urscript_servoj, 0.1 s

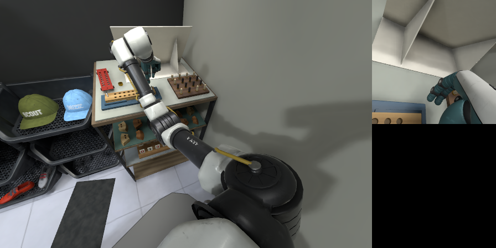R joints 64 10 75 -20 -102 33, 638 -382 101, 1 -2 -100, 66 -75 2, 40, tips 15 15 124, 24 68 125, 6 71 125, -10 40 66, -21 39 60. Torso joints 244. Base. Head -46 45. Camera 110 -62 456, 40 -51 -76, -71 -70 9
servoj([1.1140, 0.1660, 1.3169, -0.3501, -1.7838, 0.5703])
rq_move(150)
set_thumb([0.015, 0.015, 0.124])
set_index([0.024, 0.068, 0.125])
set_middle([0.006, 0.071, 0.125])
set_ring([-0.010, 0.040, 0.066])
set_little([-0.021, 0.039, 0.060])
set_torso([0.244])
set_base([0.000, 0.000, 0.0000])
set_head([-0.7996, 0.7793])

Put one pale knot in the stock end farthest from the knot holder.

servoj([1.1282, 0.2259, 1.2529, -0.3931, -1.7804, 0.6858])
rq_move(188)
set_thumb([0.015, 0.025, 0.124])
set_index([0.024, 0.064, 0.125])
set_middle([0.006, 0.064, 0.125])
set_ring([-0.010, 0.040, 0.067])
set_little([-0.021, 0.039, 0.061])
set_base([0.000, 0.000, -0.0002])
